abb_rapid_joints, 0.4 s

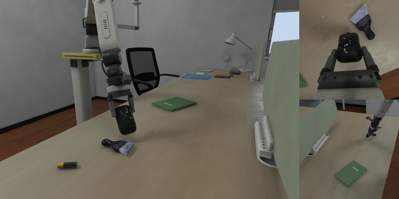R joints 42 58 92 26 12 -39, 524 -354 844, 31 -16 -94, -47 -88 -1, 63. Camera 885 -887 1071, -42 86 -28, 90 44 1
MoveAbsJ [42.3,58.1,91.6,26.1,12.0,-39.0], vmax, fine, tool0;
g_MoveTo 62.9;

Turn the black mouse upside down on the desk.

MoveAbsJ [45.5,58.3,91.5,44.3,18.2,-77.6], vmax, fine, tool0;
g_MoveTo 62.0;
